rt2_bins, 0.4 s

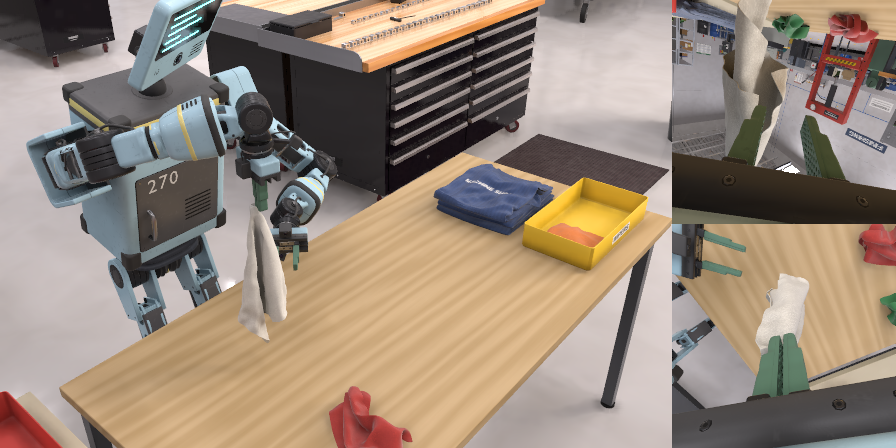R 507 -72 422, -1 0 -100, 97 -26 0, 2. L 455 32 188, 71 -70 -12, 70 71 -1, 36. Base. Camera 1522 -909 1138, -59 62 -51, 73 68 -2

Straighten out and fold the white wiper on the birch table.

0 128 128 128 128 128 128 255 138 107 123 116 118 144 172 128 128 128
